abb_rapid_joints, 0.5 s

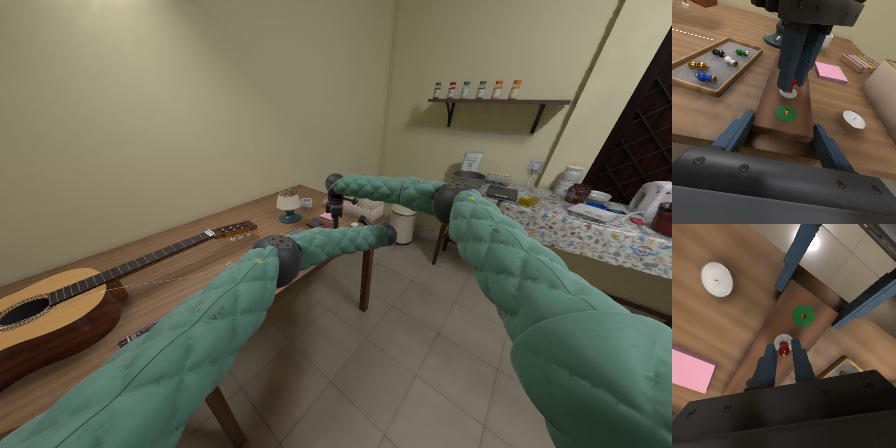R joints 91 27 -102 56 -83 80 -51, 1030 -256 44, 0 0 -100, -98 18 0, 21. L joints 82 -22 -113 41 36 -88 -70, 971 -296 17, 75 51 -42, 56 -83 0, 80. Torso joints 556. Camera 154 -29 580, 84 -22 -50, -25 -97 0
T_ROB_R: MoveAbsJ [90.6,27.1,-102.0,56.4,-83.5,80.2,-50.9], vmax, fine, tool0;
T_ROB_R: g_MoveTo 21.5;
T_ROB_L: MoveAbsJ [82.3,-22.0,-112.7,40.8,35.5,-88.0,-70.3], vmax, fine, tool0;
T_ROB_L: g_MoveTo 79.8;
Set_torso [556.3];

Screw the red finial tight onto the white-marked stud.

T_ROB_R: MoveAbsJ [89.7,27.3,-100.2,56.5,-85.0,80.9,-114.9], vmax, fine, tool0;
T_ROB_L: MoveAbsJ [82.1,-22.1,-112.7,40.5,35.6,-87.9,-70.5], vmax, fine, tool0;
T_ROB_L: g_MoveTo 73.8;
Set_torso [557.9];
